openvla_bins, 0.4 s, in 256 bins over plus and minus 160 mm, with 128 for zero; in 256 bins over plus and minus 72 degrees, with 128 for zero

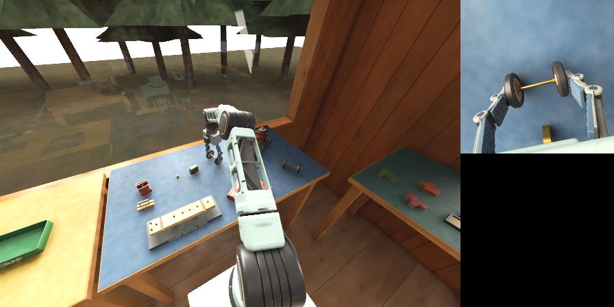R -102 18 959, -1 76 65, 73 45 -52, 94. Base. Camera 676, 0 -76 -65

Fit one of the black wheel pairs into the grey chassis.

128 124 124 128 128 128 152 128 128 128
